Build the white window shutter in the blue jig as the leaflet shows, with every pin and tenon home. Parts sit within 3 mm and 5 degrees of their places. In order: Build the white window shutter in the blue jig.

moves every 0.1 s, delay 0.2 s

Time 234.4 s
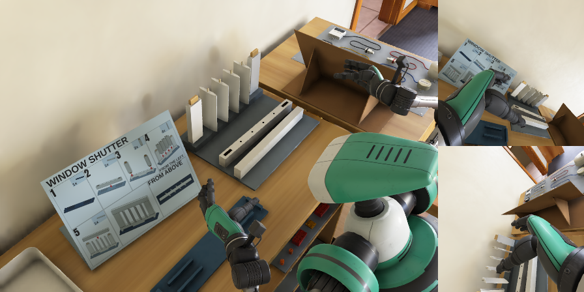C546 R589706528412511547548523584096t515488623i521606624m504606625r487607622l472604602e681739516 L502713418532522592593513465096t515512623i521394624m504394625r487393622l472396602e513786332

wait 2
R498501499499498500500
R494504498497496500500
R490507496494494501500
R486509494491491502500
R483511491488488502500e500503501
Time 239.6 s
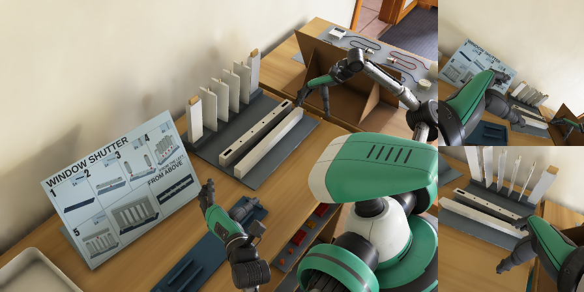C546 R572755539488593465423513563096t515488623i521606624m504606625r487607622l472604602e667756529 L502713418532522592593513465096t515512623i521394624m504394625r487393622l472396602e513786333

R501485499e502487498 L502486498501500501500e503488500
R502479498501500501500e503479497 L503480498e505482500
R502476498e501479497 L502477498e505478499
R501472499e498478498 L501472498e505472498
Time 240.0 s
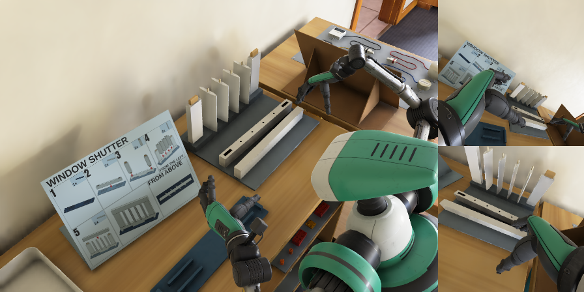C546 R573751539487593466423513563096t515488623i521606624m504606625r487607622l472604602e667753529 L502709418532521592593514465096t515512623i521394624m504394625r487393622l472396602e513783333

R500473500e497477499 L500473499e506472497
R500476500e499477497 L500476500e507475498
R500477500501500500500e501476496 L500477500e507476499
R500477500e501475496 L500477500e507476499
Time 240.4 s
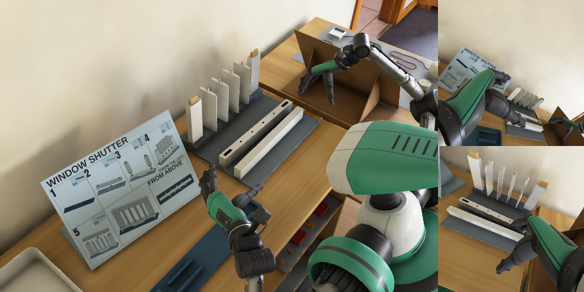C546 R573741539486593466423512563096t515488623i521606624m504606625r487607622l472604602e666744528 L503699417532521592592515465096t515512623i521394624m504394625r487393622l472396602e515772332

R500478500e501476496 L500477500e507476498
R500478500e500476496 L500478500e507477498
R500480500e501476496 L500480500e508478498
R500480500e501477496 L500480500e507478498
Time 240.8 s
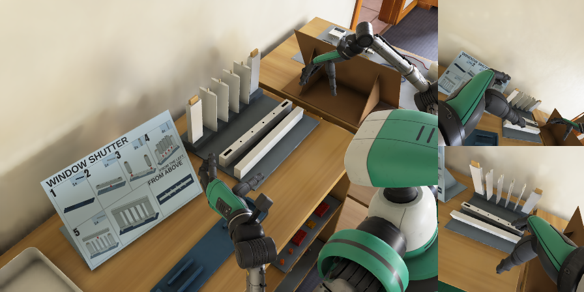C546 R573730539486593467423511563096t515488623i521606624m504606625r487607622l472604602e667734527 L503688417532521592592515465096t515512623i521394624m504394625r487393622l472396602e518762331

R500480500500500500500e500478496 L500480500e506479499
R500479500e499479497 L499479500e506478499
R500479500e499479496 L499479501e506477498
R500480500e499479497 L500480501e506477498
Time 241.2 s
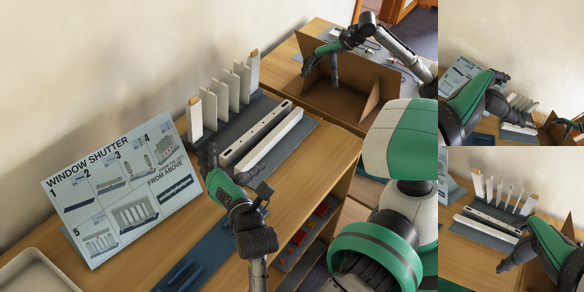C546 R573721539486593466423512563096t515488623i521606624m504606625r487607622l472604602e667724525 L503679417532521592592514465096t515512623i521394624m504394625r487393622l472396602e520753330

R500481500e498480497 L499481500e506478498
R499481500500500499500e497480497 L499480500e505478499
R499480500e497480497 L499480501e505478499
R500481500e498481497 L499481501e505478499
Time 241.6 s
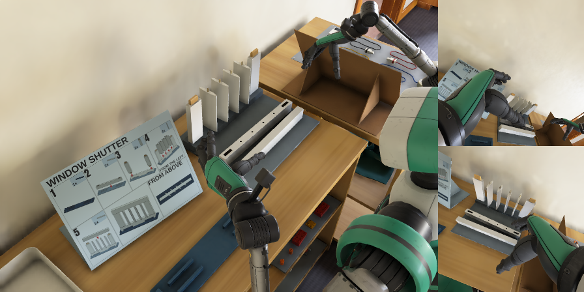C546 R573713539486593466423512563096t515488623i521606624m504606625r487607622l472604602e666716524 L503671417532521592592514465096t515512623i521394624m504394625r487393622l472396602e523743330

R500482500e498482496 L499482500e505479499
R499483501e498483496 L499483500499500499500e505480500
R499487500e499483496 L499486501e507483501
R499492500500500499500 L499491501e505489501
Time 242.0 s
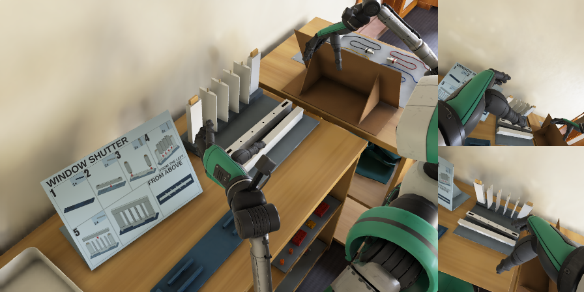C546 R573706539487593466423512563096t515488623i521606624m504606625r487607622l472604602e665708522 L502664417532521592592514465096t515512623i521394624m504394625r487393622l472396602e525735329

R499498500 L499498501
hold
L499499501
hold
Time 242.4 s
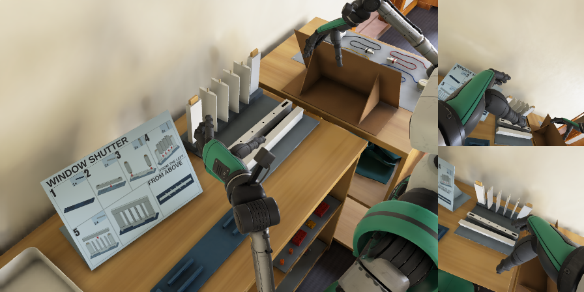C546 R572703539488593466423513563096t515488623i521606624m504606625r487607622l472604602e664703521 L502660418532521592592513464096t515512623i521394624m504394625r487393622l472396602e527730330

hold
R499505502t500502501i500498501m500497500r500497500l500498501 L502509510497500501500t500498501i500502501m500503500r500503500l500502501
R495513504t500508501i500492501m500492500r500492500l500494503 L503520522494501503500t500492501i500508501m500508500r500509500l500506503
R493518506t500511501i500489501m500488500r500488500l500492504 L503530532492502504500t500489501i500511501m500512500r500512500l500508504
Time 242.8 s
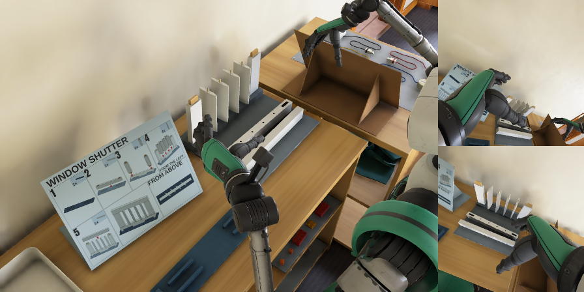C546 R572703539488593466423513563096t515488623i521606624m504606625r487607622l472604602e664703521 L502661418532522592593513464096t515512623i521394624m504394625r487393622l472396602e527730330

R493518506t500512500i500488500m500488500r500488500 L503535537491503504500t500488500i500512500m500512500r500512500
R493520506t500512500i500489500m500488500r500488500l500495502 L504537539491503504500t500488500i500511500m500512500r500512500l500505502
R492523507t500513500i500488500m500488500r500488500l501493503 L505537539491502504500t500488500i500511500m500512500r500512500l500508503
R491524507t500514500i500488500m500488500r500488500l501488503 L505537539490502504500t500486500i500512500m500512500r500512500l500512503
